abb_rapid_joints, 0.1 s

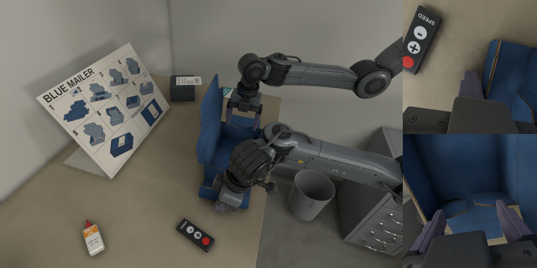R joints 29 -10 -14 70 -11 -99 -63, 567 -58 76, 1 1 -100, 100 2 1, 85. L joints 18 -9 2 79 57 -78 -55, 554 256 23, 24 1 -97, 5 -100 0, 0. Torso joints 539. Base. Camera 499 599 582, 24 -71 -66, -94 -33 2
T_ROB_R: MoveAbsJ [28.5,-10.3,-13.9,69.6,-11.3,-99.4,-62.6], vmax, fine, tool0;
T_ROB_R: g_MoveTo 85.2;
T_ROB_L: MoveAbsJ [18.4,-9.0,1.6,79.2,57.4,-78.2,-54.8], vmax, fine, tool0;
T_ROB_L: g_MoveTo 0.0;
Set_torso [538.8];
Set_base [0.0,0.0,0.0];

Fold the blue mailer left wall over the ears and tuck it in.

T_ROB_R: MoveAbsJ [27.9,-10.0,-14.2,69.4,-11.3,-98.9,-62.5], vmax, fine, tool0;
T_ROB_L: MoveAbsJ [18.1,-10.5,1.8,78.3,56.6,-76.3,-54.0], vmax, fine, tool0;
